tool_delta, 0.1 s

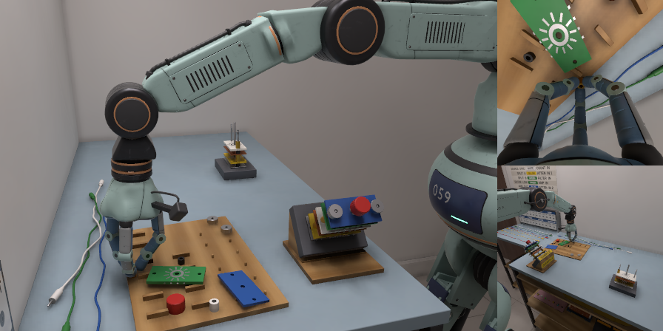R -185 373 617, -6 100 -2, -86 -7 -51, 7, tips 0 -10 147, 11 6 147, -11 6 146. Base. Camera 405, 0 32 95, 100 0 0

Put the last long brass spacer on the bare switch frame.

R500500496500500500493t500505498i493496497m505498497 B500500500
